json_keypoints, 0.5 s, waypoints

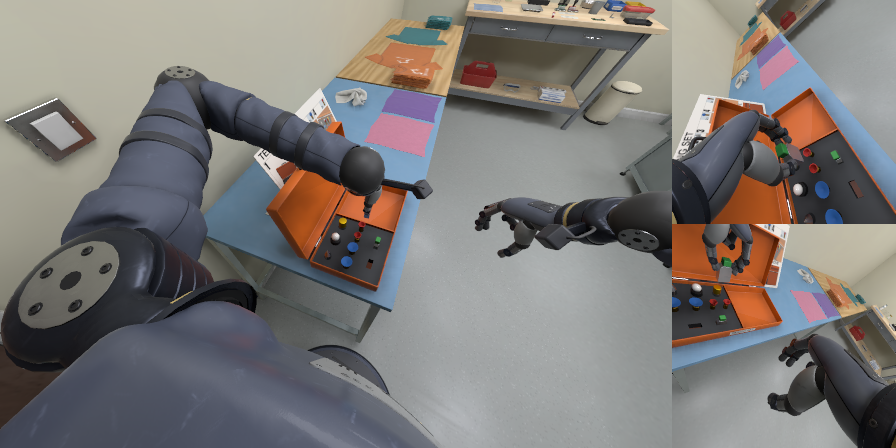R 503 -115 231, 0 1 -100, 71 70 0, 52, tips 15 13 124, 24 81 125, 6 80 126, -10 40 66, -22 39 59. L 471 161 204, 0 2 -100, -97 -23 -1, 25, tips 16 -28 124, 24 -68 125, 6 -68 125, -10 -43 56, -22 -42 51. Base. Head 32 54. Camera 112 38 637, 50 30 -81, 52 -85 0
{"right": {"points": [503.1, -116.0, 350.8, 477.3, -140.5, 230.6, 528.6, -90.0, 230.9], "thumb": [15.1, 13.5, 124.5], "index": [24.2, 80.6, 125.2], "middle": [6.3, 80.4, 125.7], "ring": [-9.9, 40.4, 65.9], "little": [-21.6, 39.4, 59.2]}, "left": {"points": [470.4, 158.2, 324.1, 448.7, 155.5, 204.0, 492.6, 166.1, 204.3], "thumb": [16.1, -27.5, 123.9], "index": [24.1, -67.7, 125.2], "middle": [6.4, -67.7, 125.1], "ring": [-9.9, -43.1, 55.9], "little": [-21.7, -41.6, 51.2]}, "base": [0.0, 0.0, 0.000], "head": [0.551, 0.950]}

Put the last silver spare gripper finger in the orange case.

{"right": {"points": [503.0, -116.1, 350.7, 477.2, -140.7, 230.5, 528.7, -90.0, 230.8], "thumb": [15.1, 13.3, 124.5], "index": [24.1, 80.8, 125.2], "middle": [6.2, 80.6, 125.7], "ring": [-9.9, 40.5, 65.5], "little": [-21.4, 39.5, 59.2]}, "left": {"points": [411.9, 100.9, 224.2, 397.3, 102.3, 104.1, 427.2, 107.3, 104.4], "thumb": [17.4, -39.6, 120.8], "index": [23.3, -61.0, 123.1], "middle": [6.2, -62.1, 123.4], "ring": [-10.1, -43.4, 55.7], "little": [-21.1, -40.8, 51.9]}, "head": [0.548, 0.951]}
